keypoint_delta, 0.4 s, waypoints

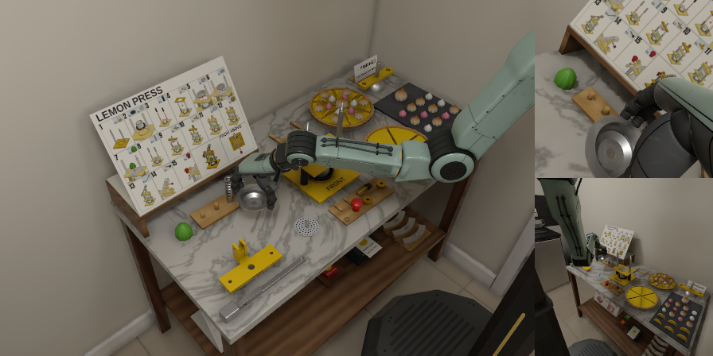R -45 992 917, -2 100 1, -80 -3 59, 92, tips 19 2 149, 31 113 150, 8 113 150, -13 51 67. Base. Camera 1116, -1 71 70, 100 1 0

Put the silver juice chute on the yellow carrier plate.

R618400551486501515509497498t501522501i499488501m500488500r500500500 B500500500
